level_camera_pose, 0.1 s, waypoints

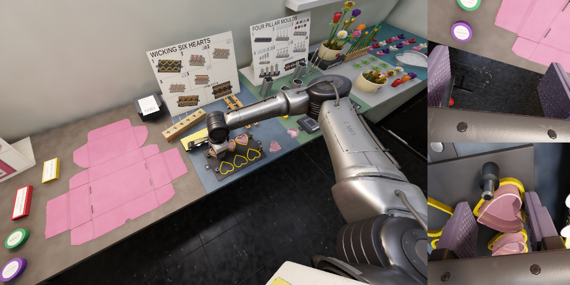R 12 586 325, 0 100 -1, -47 0 88, 51. L -603 356 49, 0 100 0, 79 0 61, 94. Camera 1399, 0 85 53, 100 0 0
R503647331500600499453500588051 L349589262500600500579500561094

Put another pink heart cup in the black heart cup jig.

R503647331500600500454501589056 L349589262500600500579500562094
